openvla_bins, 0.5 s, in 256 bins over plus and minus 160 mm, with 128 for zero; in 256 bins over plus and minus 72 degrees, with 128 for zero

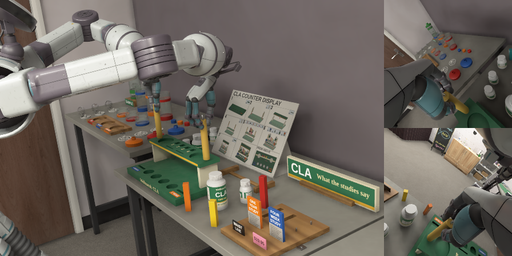R 39 -19 1677, 10 95 29, -79 25 -55, 17, tips 22 38 153, 34 76 154, 9 75 154. L -153 -91 1982, 11 95 29, 23 26 -94, 19, tips 22 -36 153, 33 -76 155, 9 -73 155. Base. Camera 744, -10 -95 -29

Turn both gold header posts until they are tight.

128 129 127 131 160 137 0 128 136 125 127 123 126 128 124 127 129 128 129 132 161 138 0 130 112 123 127 137 126 127 133 125 128 128 128
